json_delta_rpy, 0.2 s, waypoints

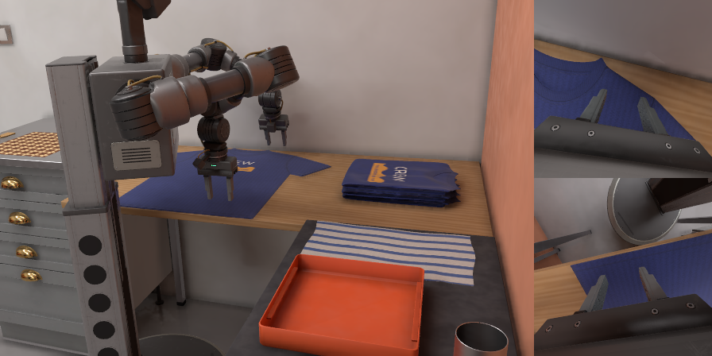R 247 39 58, 3 5 -100, -91 42 0, 55. L 498 591 59, 14 31 -94, 91 -42 0, 55. Base. Camera 222 -1460 628, 11 94 -33, 99 -12 -4

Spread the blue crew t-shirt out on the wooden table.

{"right": {"position": {"x": 0.1, "y": 0.3, "z": -17.1}}, "left": {"position": {"x": 0.1, "y": 0.3, "z": -16.3}}, "base": {"forward": 0.1, "left": 0.0, "turn_left": 0.0}}
